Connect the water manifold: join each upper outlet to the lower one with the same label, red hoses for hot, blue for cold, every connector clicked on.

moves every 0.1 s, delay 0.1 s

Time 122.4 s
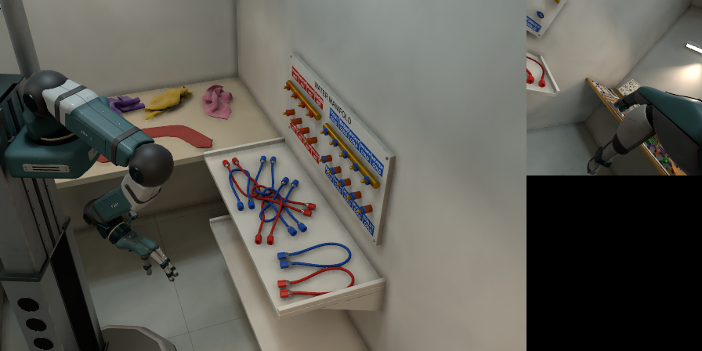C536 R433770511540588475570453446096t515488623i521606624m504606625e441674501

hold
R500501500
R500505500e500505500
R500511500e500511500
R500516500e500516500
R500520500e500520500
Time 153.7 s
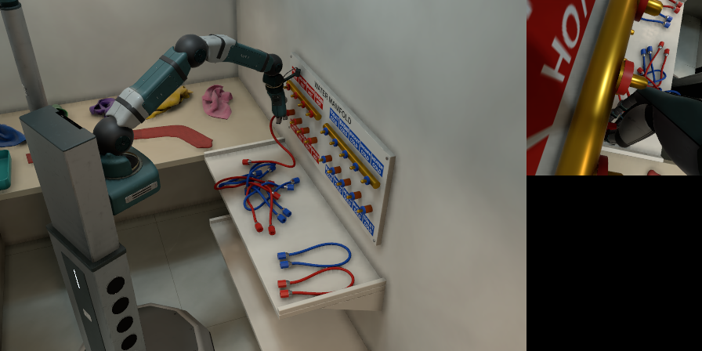C536 R521758705517571568498569428018t518529625i522561627m501563627e449666636

R505498502502499497500t515530488
R502499500503498496500t492510499
R499499499503497496500t486516497
R497499498502498497500t483522495
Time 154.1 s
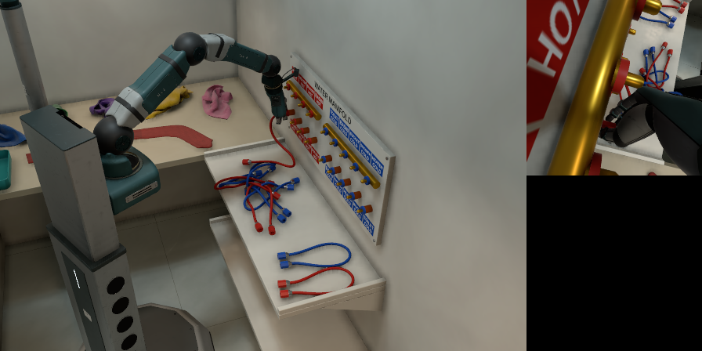C536 R521758704518569570502571430017t521530625i522561627m501562627e448663635

Rt485530491
Rt491537487i499490497
R498498500500499500500t497539484
R497499501t500534487i499490497
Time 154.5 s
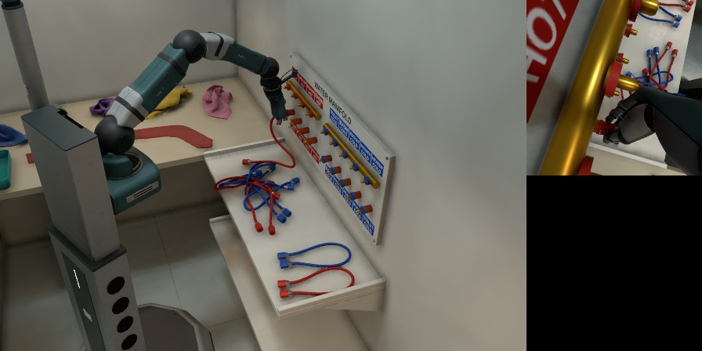C536 R521758704518567572505572431015t508531626i522559627m501561627e447661634

R497500500t502523492i499492497m503485493
Rt500507498i499496499m501494498
Rt499498500i499500500m499500500
R498500499500500500500t498497500i500502500m499503500
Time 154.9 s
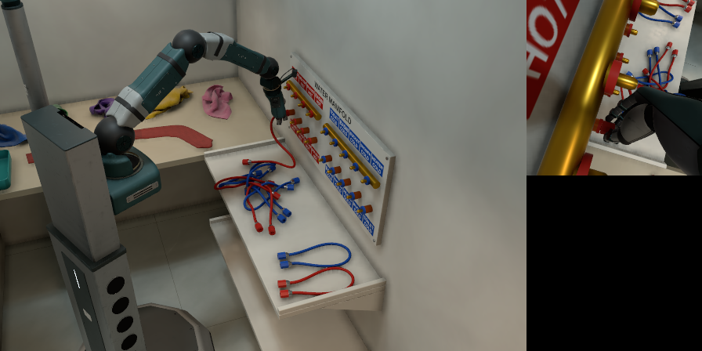C536 R521758704518567572505572431016t509531626i523561627m502563627e447661634

Rt498495499i500504499m499505499
Rt502486498i500514498m500514498
Rt505490498i499513498m502510498
R500500500t506495499i499506499m503503499
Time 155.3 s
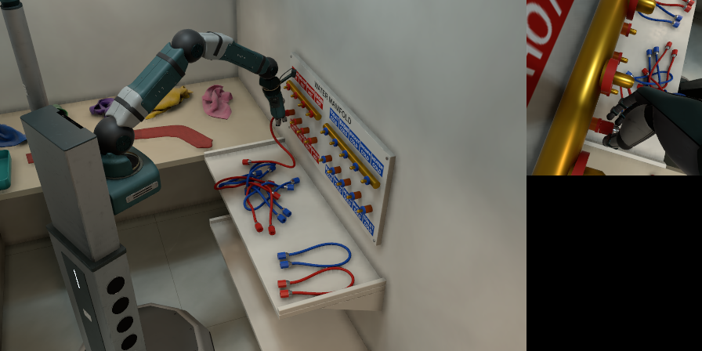C536 R520758704518567572505572431034t509522625i523570626m501572626e447661634

Rt504501500
Ri499497500
Rt501502500
hold
R499499498t501501500
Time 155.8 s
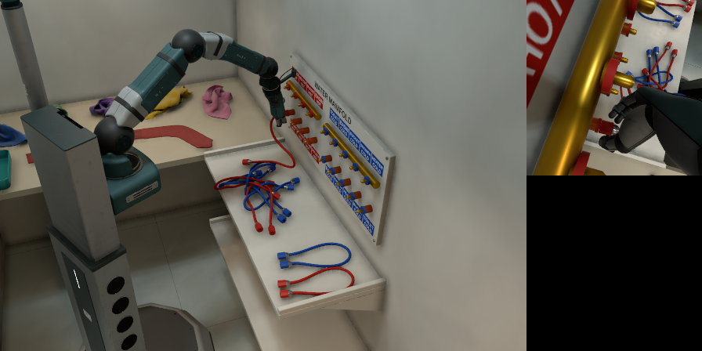C536 R520758704518567572505572431036t514521625i521571625m504572626e447661634

R495494490500499499500m501499500
R491490478500497498500
R489494461500491494500
R489504448500483489500
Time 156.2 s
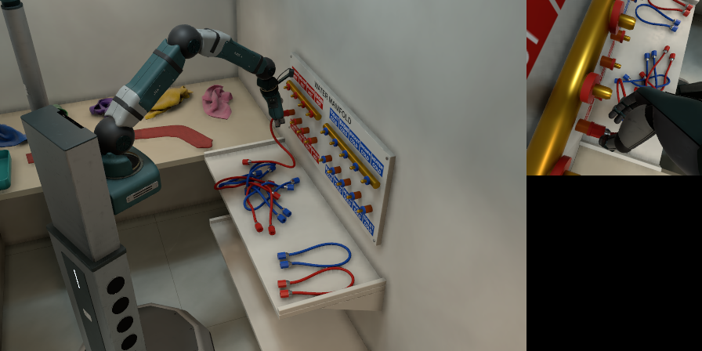C536 R518755698517567573510572432035t515522625i521571625m504571625e445656631

R492516442498476484500
R495524442496473481500
R497528442493472479500
R497529443491473478500
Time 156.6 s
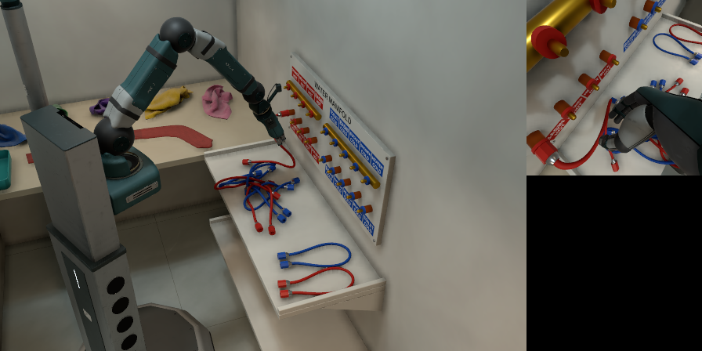C536 R514763674507566575549563439035t515522625i521571625m505571625e442647620

R497528443488475478500
R496527443486476478500
R496526445484477478500
R496527446482479477500
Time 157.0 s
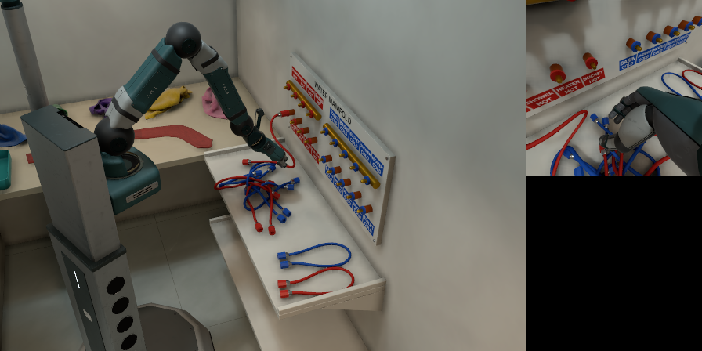C536 R512775651505577564584532456034t515522625i521571625m505571625e447647613

R496527447480480478500
R495526447477482479500
R495526448476483479500
R494526450475485480500
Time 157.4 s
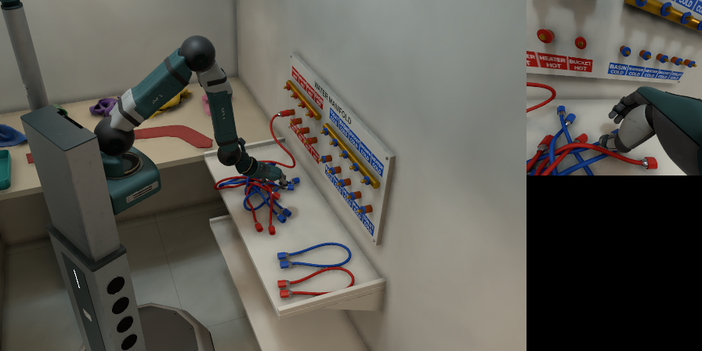C536 R510786628516590541597492479034t515522625i521571625m505571625e457654606

R495525453474487482500
R495522458475490484500
R496517467480493488500
R497512477486495492500
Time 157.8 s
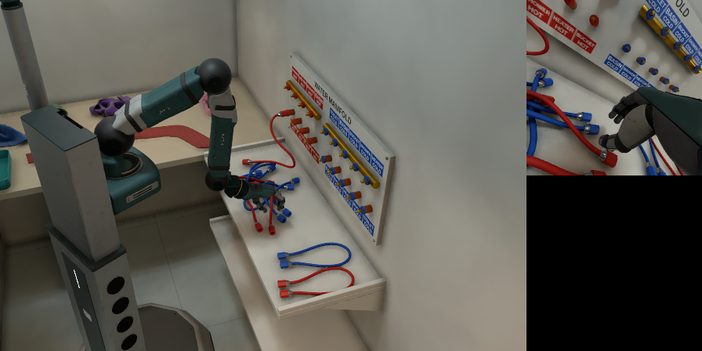C536 R509796608534593512594465504034t515522625i521571625m505571625e468668599

R499506488492498496500
hold
hold
R500500500500500500500
R500502500
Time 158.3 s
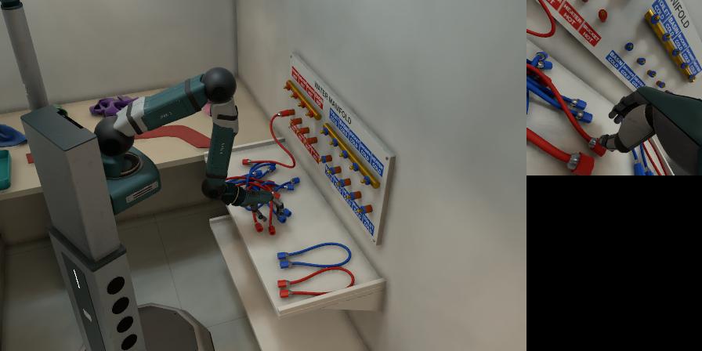C536 R509798604539592504591461510034t515522625i521571625m505571625e472673596

R501512500
R502522500
R505525501
R510521502
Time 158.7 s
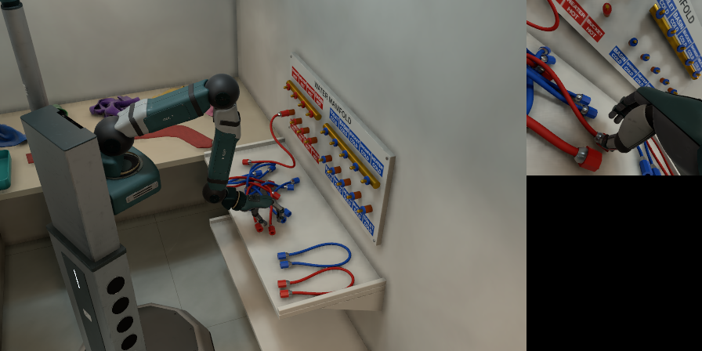C536 R509805604539592504591461510034t515522625i521571625m505571625e474678596

R517512504
R524504507500499500500
R527501509
R528501511500498500500
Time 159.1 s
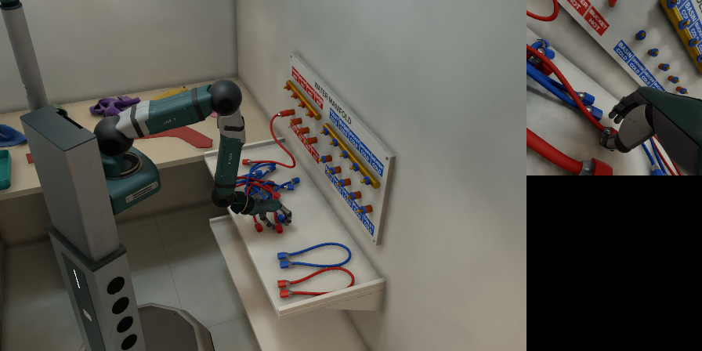C536 R517809606539592505591461511034t515523625i521571625m505571625e475683597

R527501512500498499500
R525500513500498499500t501499500
R522496513500498500500
R518490512500498500500
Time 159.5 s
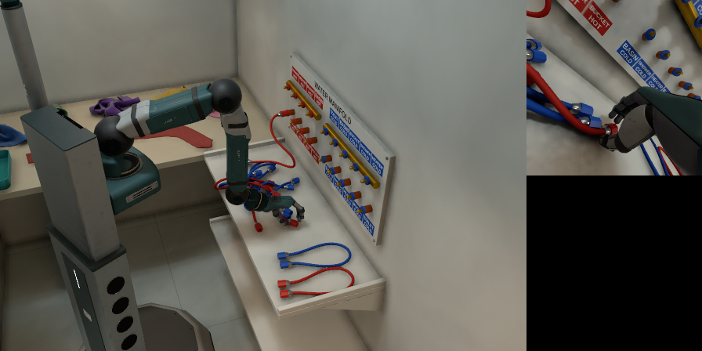C536 R528808611539592506591461513034t515522624i521571625m505571625e475683599

R511480508
R504475503499499500500
R499483501490493502500
R498494500480487504500
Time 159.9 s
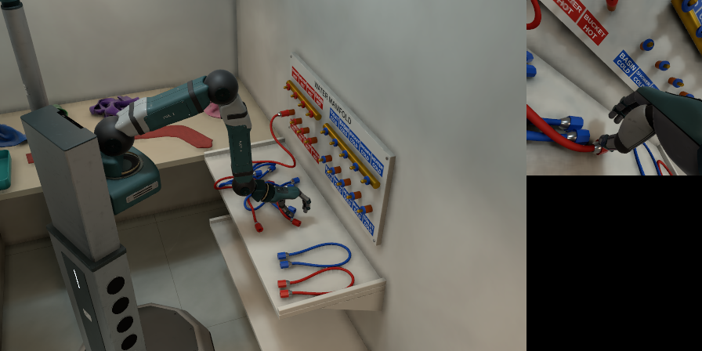C536 R531801614538592505591461517035t515522625i521571625m505571625e473677600

R498500500475483505500
R498501500475482506500
R497501501478483505500
R498500501481484504500
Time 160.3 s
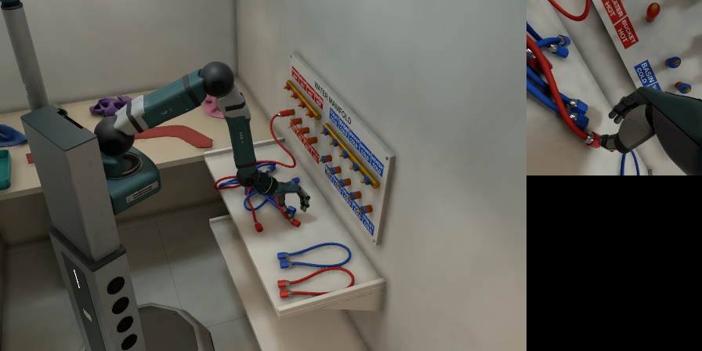C536 R530800613533592481585479549035t515522625i521571625m505571625e470671601

R498501500486488504500
R499500500490491503500
R499500500
hold
